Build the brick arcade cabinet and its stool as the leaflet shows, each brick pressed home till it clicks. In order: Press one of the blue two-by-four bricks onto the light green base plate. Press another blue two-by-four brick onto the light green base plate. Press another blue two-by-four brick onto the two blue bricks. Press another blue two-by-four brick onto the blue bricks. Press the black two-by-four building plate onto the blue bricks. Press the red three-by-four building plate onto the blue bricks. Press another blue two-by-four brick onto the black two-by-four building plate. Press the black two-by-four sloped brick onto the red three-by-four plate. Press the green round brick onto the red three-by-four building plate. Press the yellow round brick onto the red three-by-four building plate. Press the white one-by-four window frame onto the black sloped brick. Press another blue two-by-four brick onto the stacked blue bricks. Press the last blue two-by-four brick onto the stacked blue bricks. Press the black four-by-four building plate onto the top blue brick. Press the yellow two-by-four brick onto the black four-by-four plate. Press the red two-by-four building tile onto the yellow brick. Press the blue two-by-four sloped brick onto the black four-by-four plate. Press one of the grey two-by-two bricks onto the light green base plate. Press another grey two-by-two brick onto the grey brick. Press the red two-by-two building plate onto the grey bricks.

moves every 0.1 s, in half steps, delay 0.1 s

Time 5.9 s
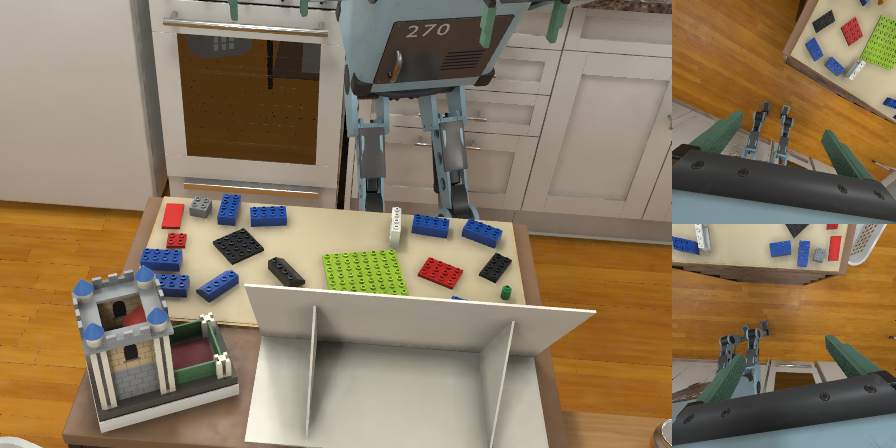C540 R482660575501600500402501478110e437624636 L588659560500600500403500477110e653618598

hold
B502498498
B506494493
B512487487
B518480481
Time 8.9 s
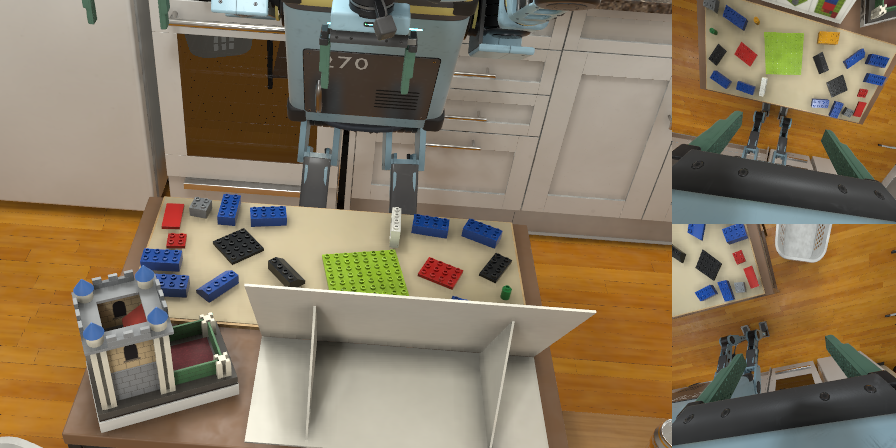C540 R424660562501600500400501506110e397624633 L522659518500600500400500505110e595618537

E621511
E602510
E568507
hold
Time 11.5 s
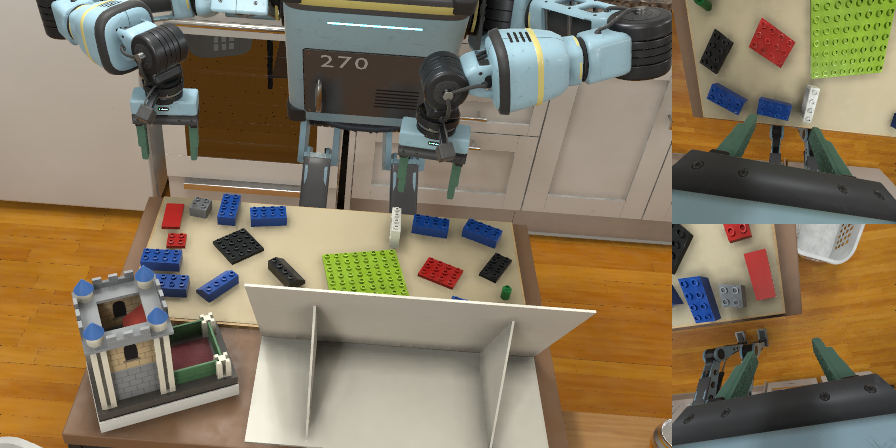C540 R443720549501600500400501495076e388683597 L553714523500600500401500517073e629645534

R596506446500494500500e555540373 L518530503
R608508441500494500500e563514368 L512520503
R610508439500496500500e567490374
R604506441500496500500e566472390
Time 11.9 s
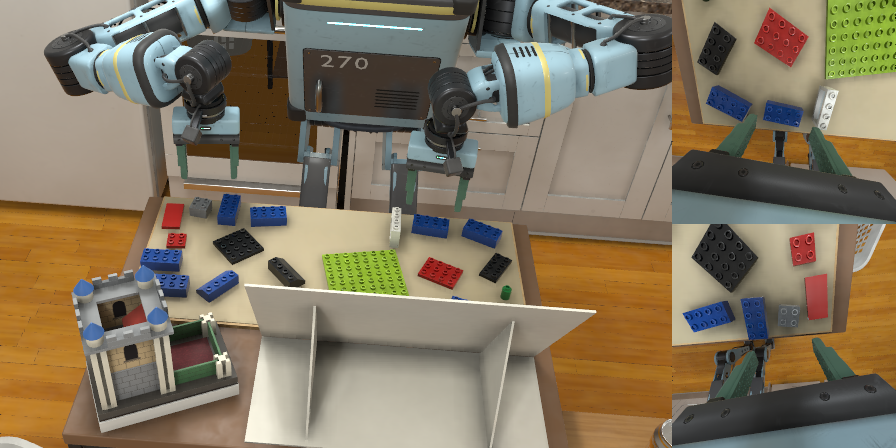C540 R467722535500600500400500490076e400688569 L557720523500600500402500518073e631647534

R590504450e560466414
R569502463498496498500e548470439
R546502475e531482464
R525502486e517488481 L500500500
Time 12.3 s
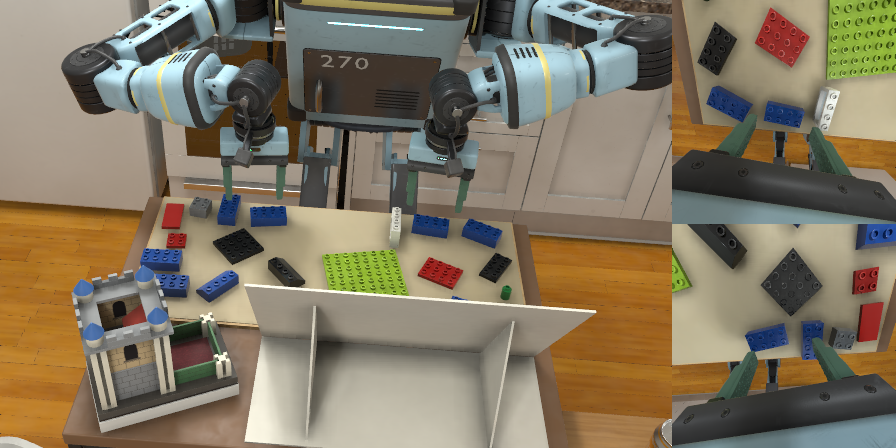C540 R481723527499600500401499488076e411682554 L557720523500600500402500518073e631647534

R510500495
hold
hold
R500500500
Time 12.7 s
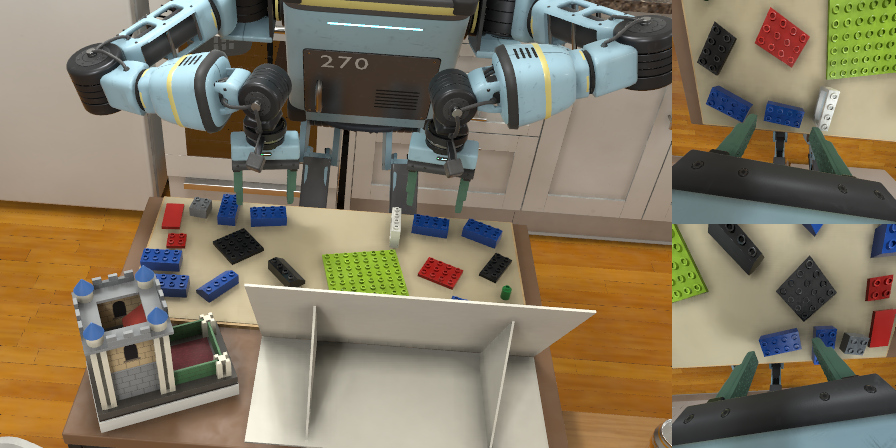C540 R484723526500600500401500488076e412681553 L557720523500600500402500518073e631647534

L500504500
L500514500
L500530500500500498500
L500550498
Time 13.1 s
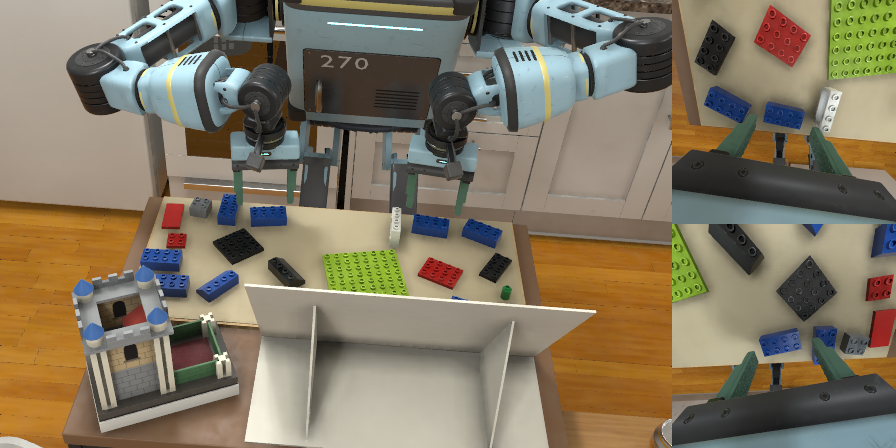C540 R484723526500600500401500488076e412681553 L557724523500600500402500518073e630649533

L500556498
L502546500498498500500
L500528502498498500460
L500512502500500500460
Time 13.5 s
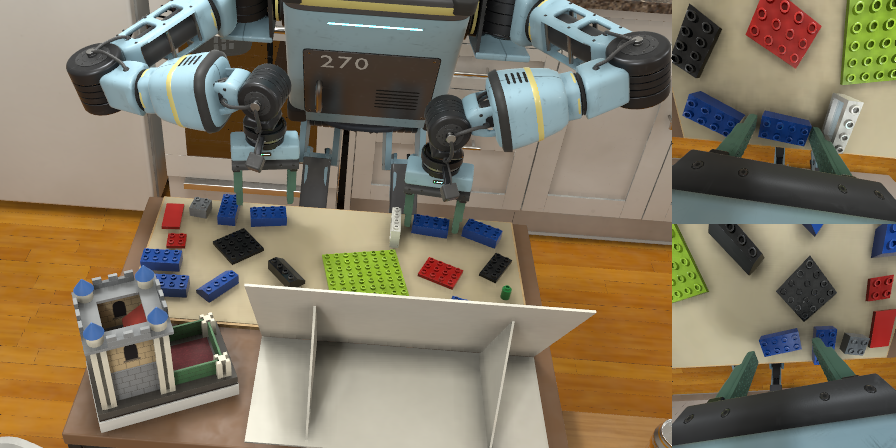C540 R484723526500600500401500488076e412681553 L557733523501600499401501517063e629654532

L500502500500500500460
L502502500500500500490
L502498500500500500490
L502488500500500500490
L500468498
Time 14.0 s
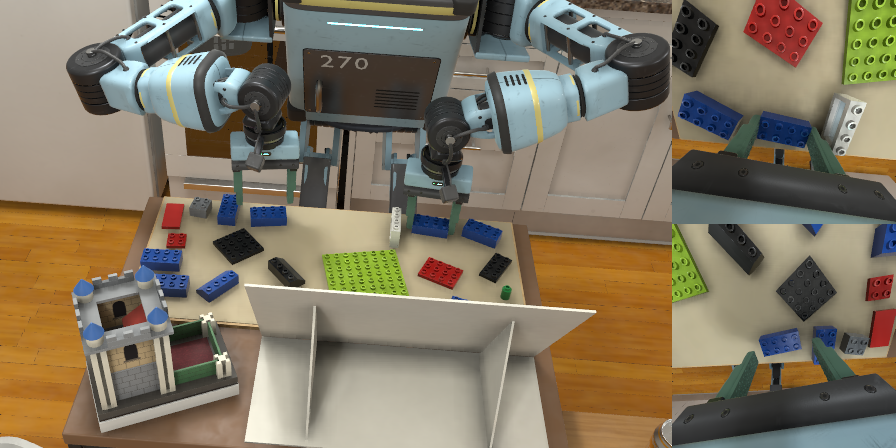C540 R484723526500600500401500488076e412681553 L557732523500600499401501517062e630654532

L498442496e502466506
L485434483500494498500e488462501
L461446449500486498500e459470487
L437468420502480500500e430486473
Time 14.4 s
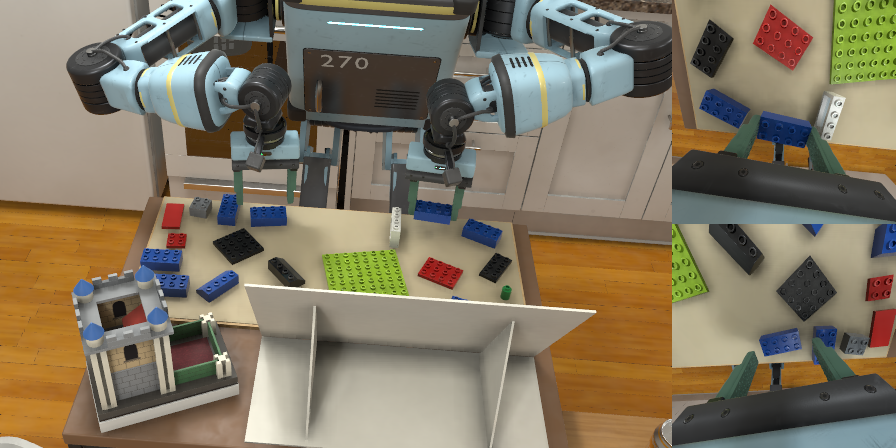C540 R484723526500600499401500488076e412680553 L554721520501600499401501514062e626647532

L426490405500476500500
L425504403498474502500
L424516403498474502500
L430522409498478500500
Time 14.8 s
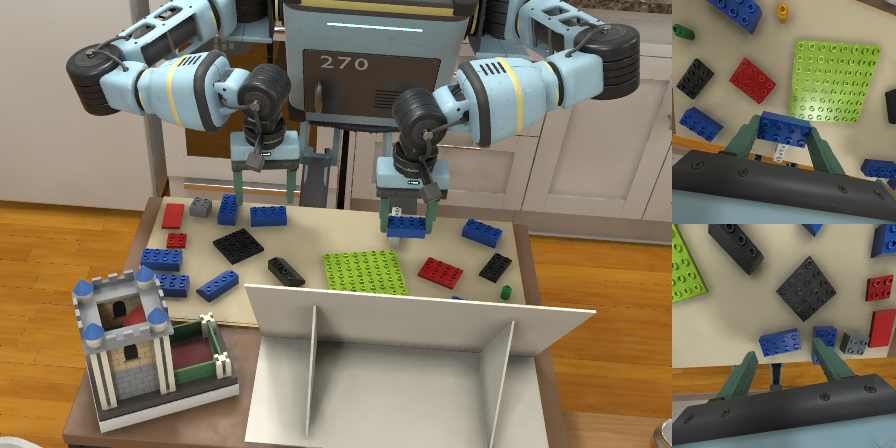C540 R484723526500600500401500488076e412681553 L539719500501600500400501495062e606650525

L441526424498482500500e413528486
L460530445498488502500e440522494
L480530473498494502500
L495526492498498500500
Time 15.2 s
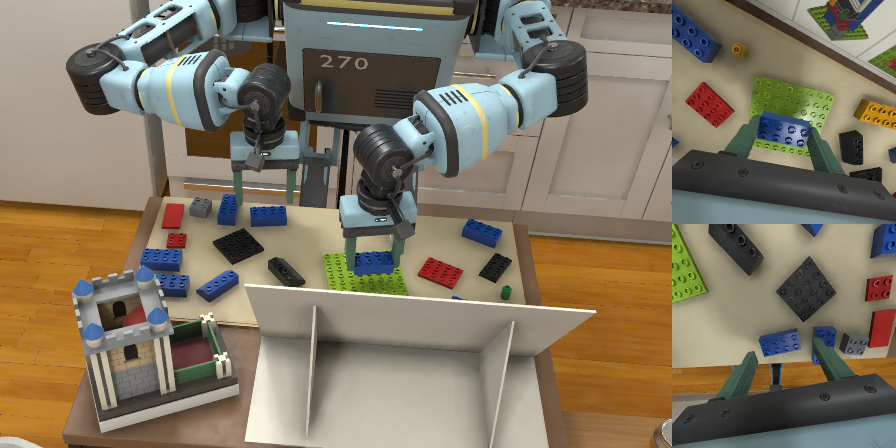C540 R484723526500600500401500488076e412681553 L527726486501600501401501483062e592656523

L502512498
R500500500
hold
hold
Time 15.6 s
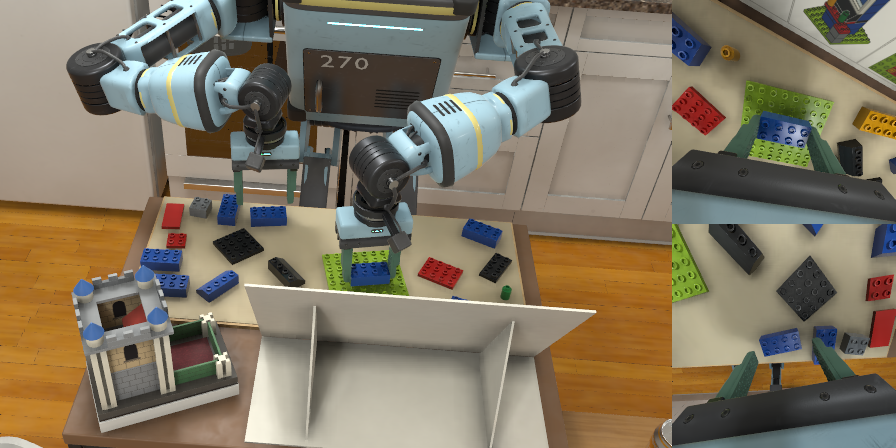C540 R484723526500600500401500488076e412681553 L528727485501600500401501483062e592656523

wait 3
L500510502
L500520502
L500520502
L498512500
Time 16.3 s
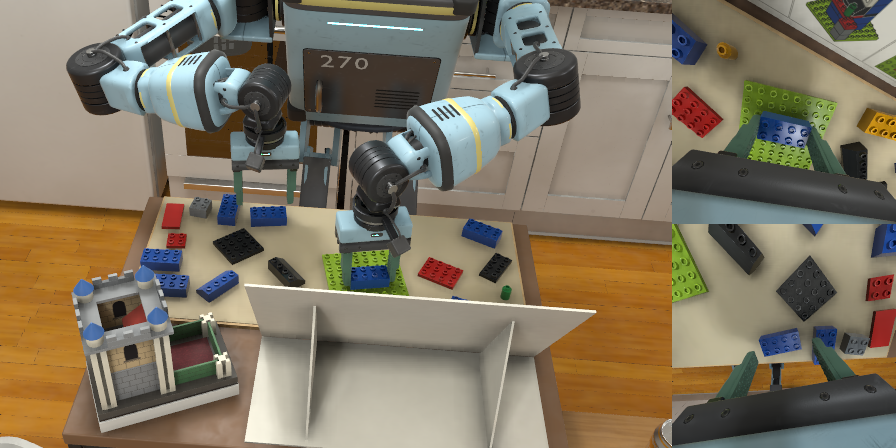C540 R484723526500600500401500488076e412681553 L528730486501600500401501483062e592658523

hold
L500504502
L498504502
L496504500
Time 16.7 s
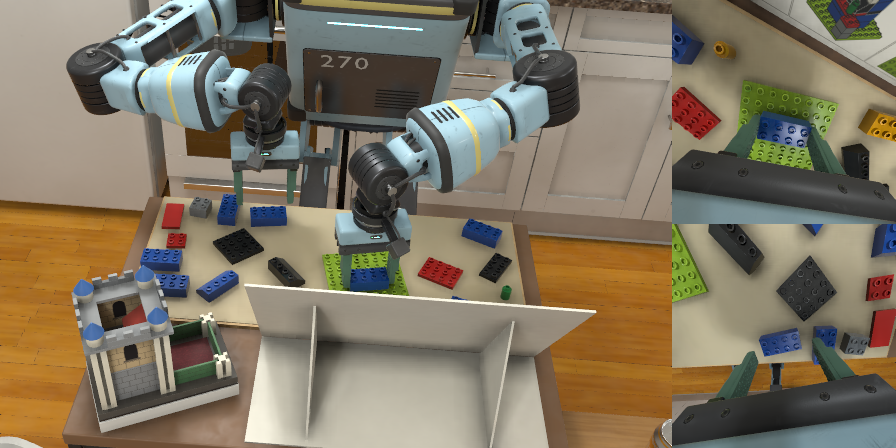C540 R484723526500600500401500488076e412681553 L527730486501600499401501483062e592658523

L498504498
hold
L500504498
L502504498
L502504500
L502504502
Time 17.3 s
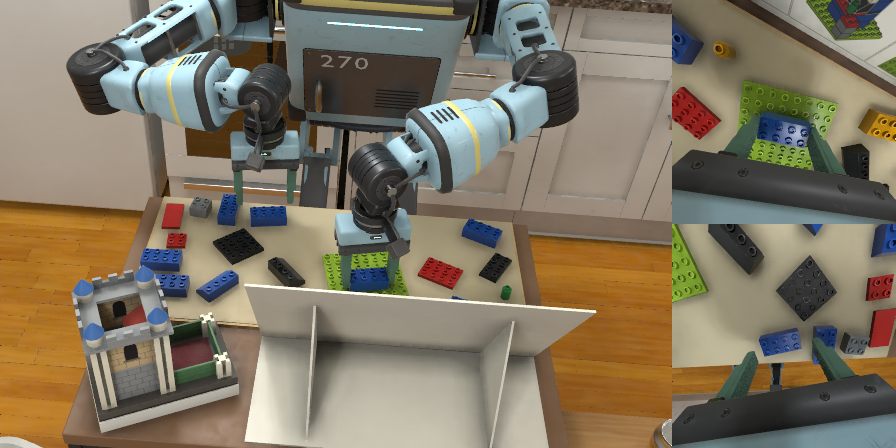C540 R484723526500600500401500488076e412681553 L527731486501600500401501483062e592659523

L500504500
L500506500
L500512500
L500520500
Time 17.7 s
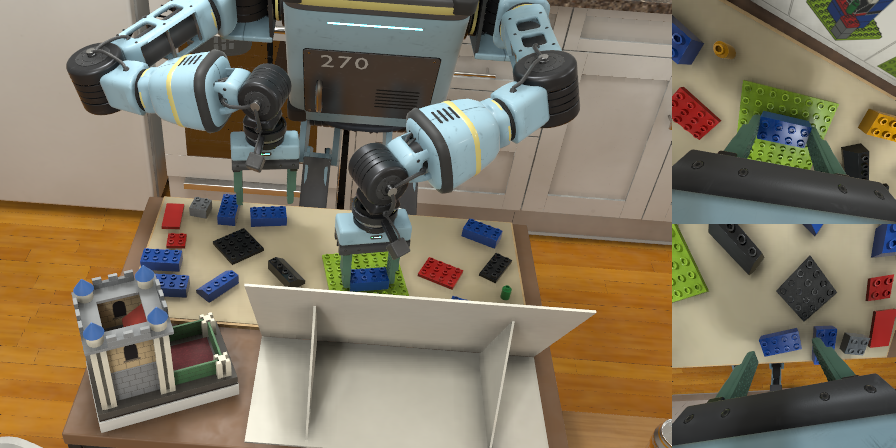C540 R484723526500600500401500488076e412681553 L527731486501600500401501483062e592659523

L500532500
L500542500
L500540500
L500536500
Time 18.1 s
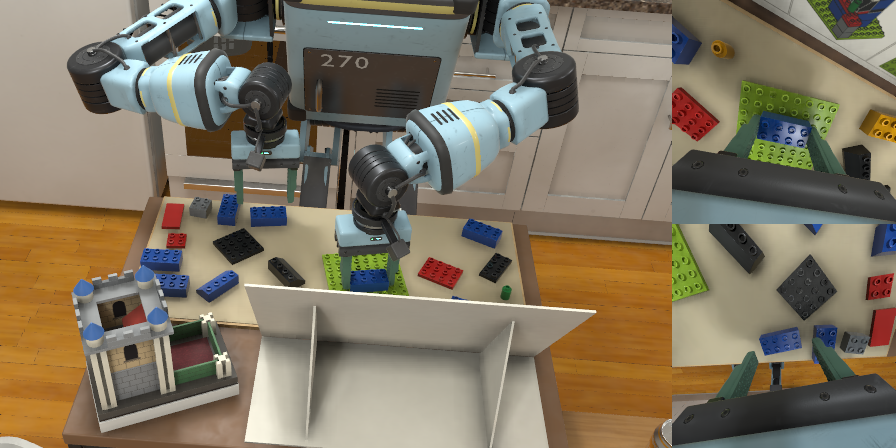C540 R484723526500600499401500488076e412681553 L527731486501600499401501483062e592660523

L500524500
L500510500
L500508500
hold
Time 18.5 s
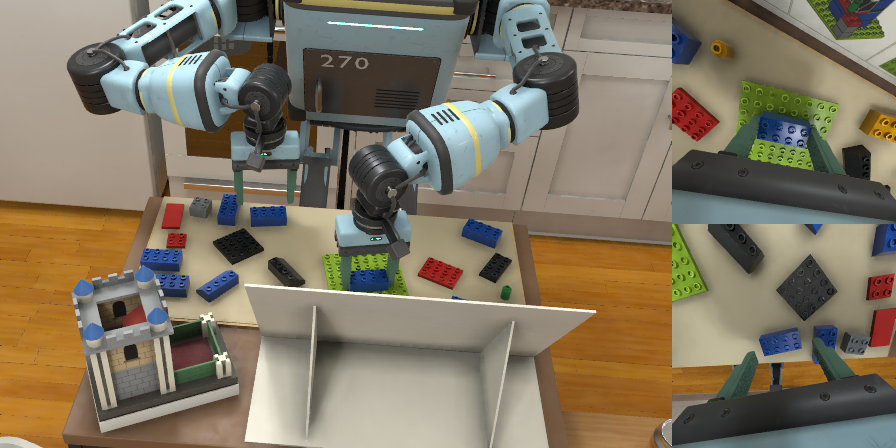C540 R484723526500600500401500488076e412681553 L527731486501600499401501483062e592660523

hold
hold
hold
R504508500 L500504500
R508520503 L500500500502500498512e496492502
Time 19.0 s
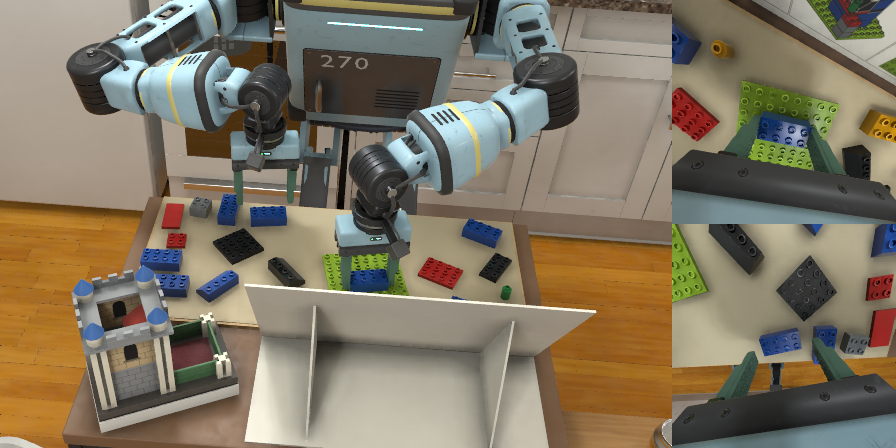C540 R484723526500600499401500488076e412681553 L527731486501600499401501483062e592660523

R508534505
R504544504
R502540502
R500526500500500500460
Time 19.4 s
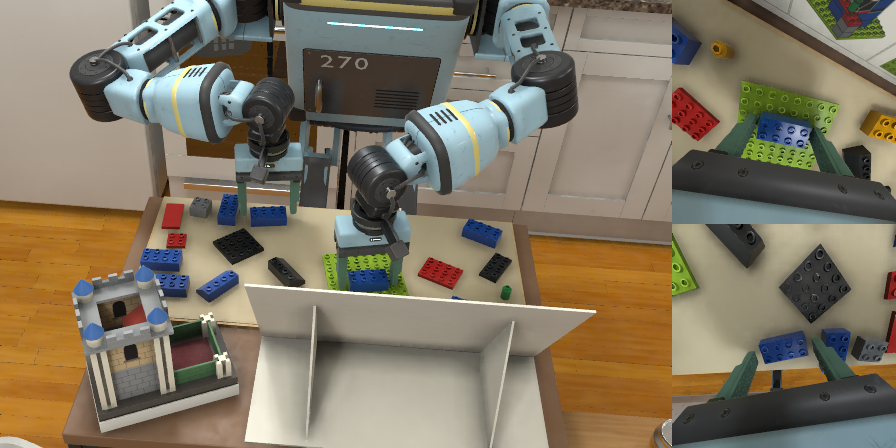C540 R485732527500600500401500488076e413685554 L527731486501600500401501483074e592659523

R500514500500500500460
R500504500500500500460
R500500500500500500460
R500500500500500500490 L500498500
R500490500500500500490 L500488500
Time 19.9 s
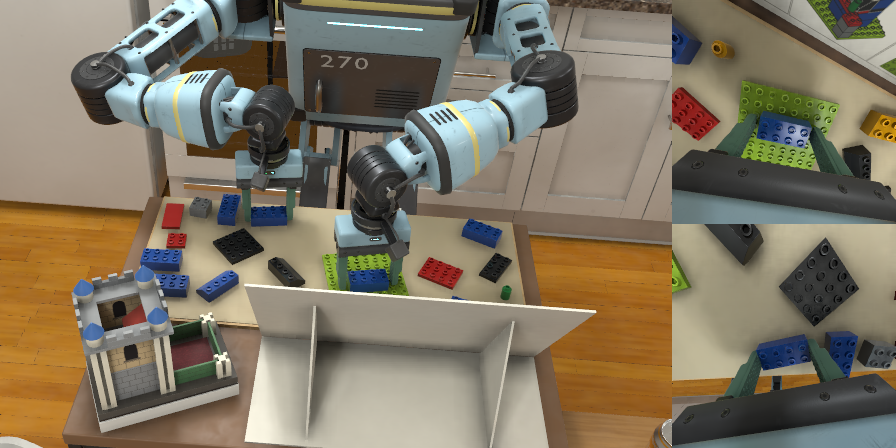C540 R485733526500600500401500488062e413686554 L527731486502600500401502483074e592659523

R504480498500500500490 L502474500500500500503
R521472485 L514456495500508500500
R542470469 L533444488500518500500
R570474451502498500500 L570460475500528500500
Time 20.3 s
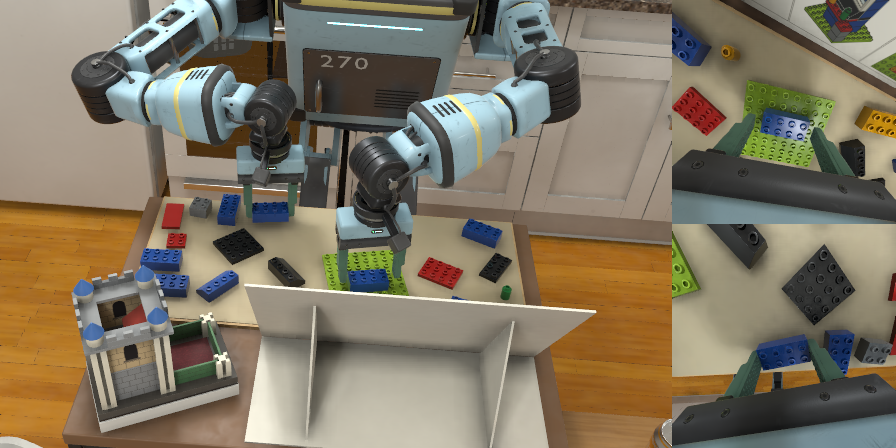C540 R488728524500600500401500488062e418684550 L529724485502600500401502488077e595654524

R586480440 L603486463500538500500e574494507
R595484432500498500500e594484444 L617510460500544500500e579504511
R597486430498498500500e600480451 L615520460500546500500e575512513
R595488432498496498500e601482461 L599522467502538500500e559516512
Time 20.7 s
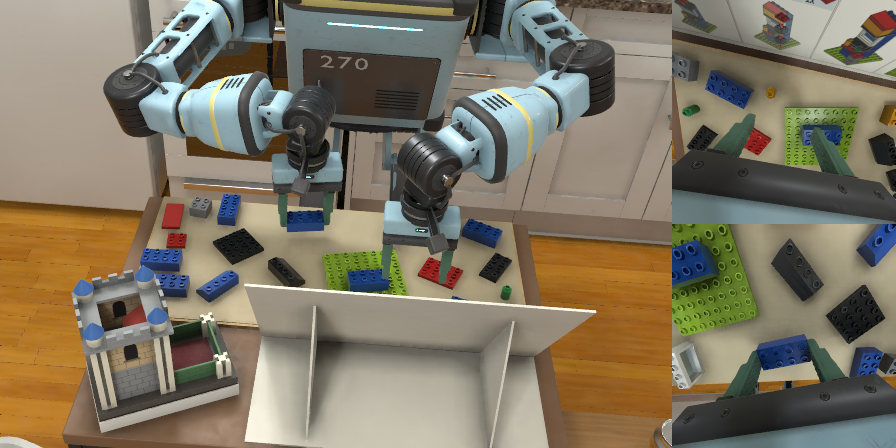C540 R507724511500600501401500486062e438681537 L551722477501600499401501516077e611655525

R591494436e600486469 L582520474502528500500e545516511
R576504443e588490480 L556512480500518500500
R557514458e567496489 L533510488498510500500
R532518476 L514502495
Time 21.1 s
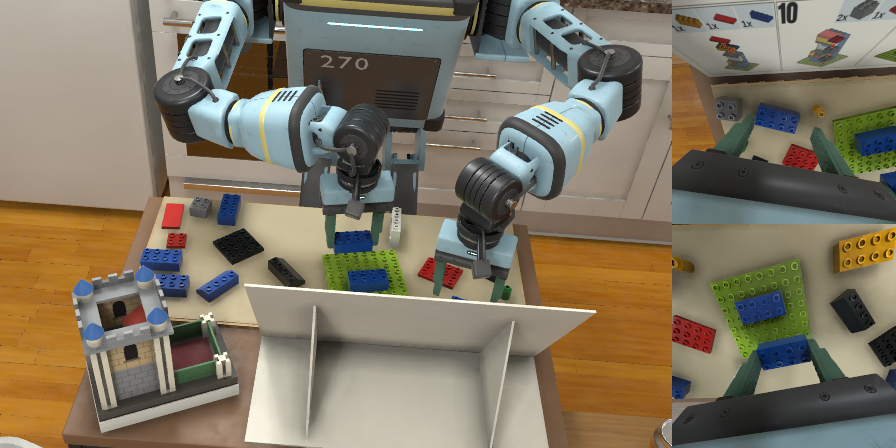C540 R525724498500600501401500485062e457678532 L566725472500600500406500535077e619657527

R511522491
R500516498
L498500500
hold
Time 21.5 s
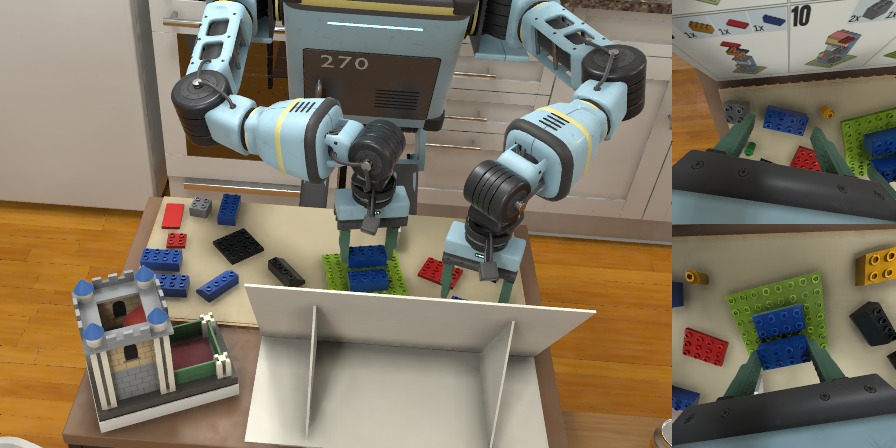C540 R527727496500600500401500485062e459680532 L568726471501600499407501536077e619657527

hold
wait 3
R498510494
R497520490500498500500
R496520494
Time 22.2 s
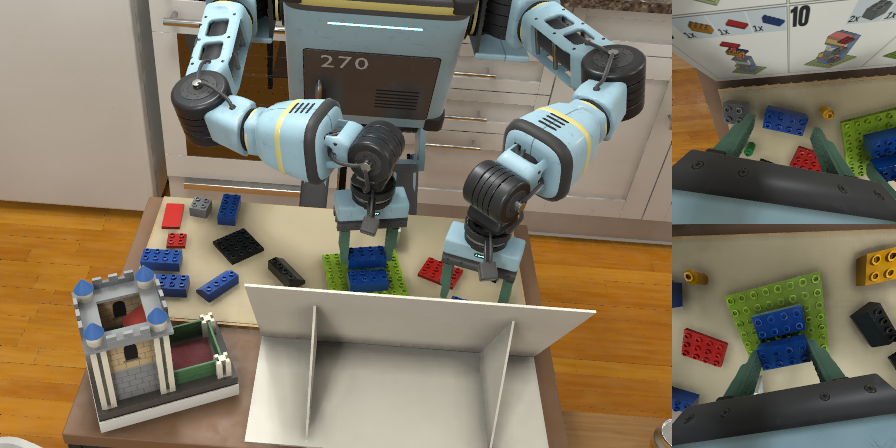C540 R527729495500600500401500484062e459681532 L568726472501600499407501536077e619657527

R498512496
hold
R500504496
hold
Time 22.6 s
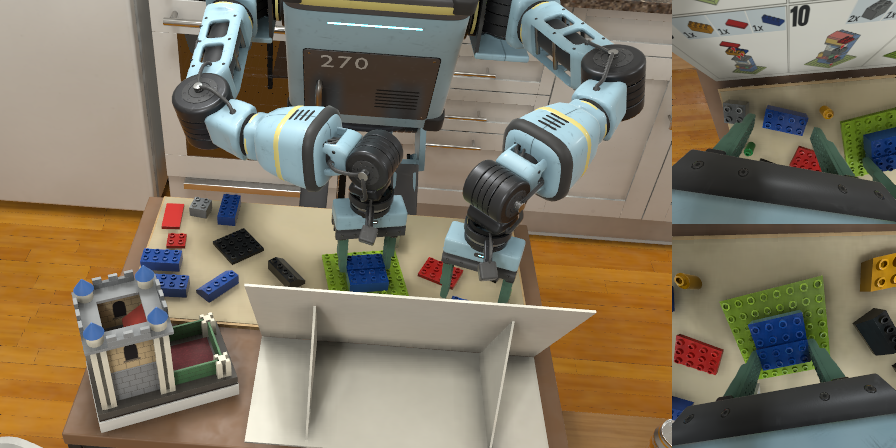C540 R527731494500600500401500484062e459681533 L567726472501600499407501536077e619657527

R502504498
R502504502
hold
R500504504
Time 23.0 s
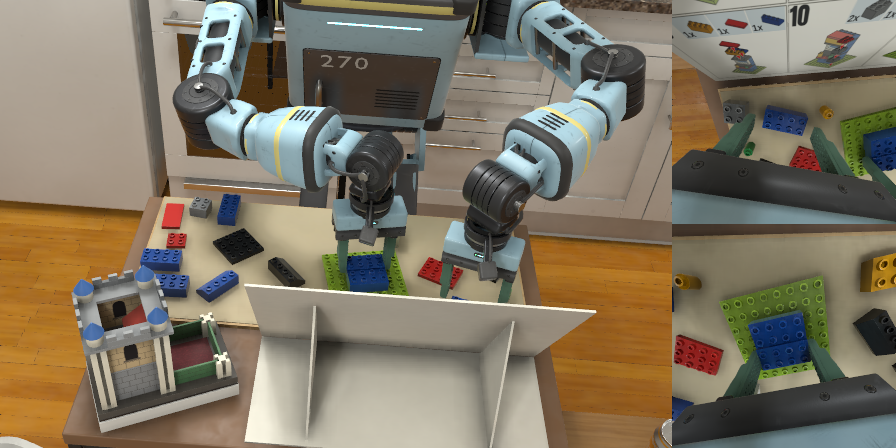C540 R527731494500600500401500484062e459681533 L567726472501600499407501536077e619657527

hold
R498504502
R498504500
R500504500
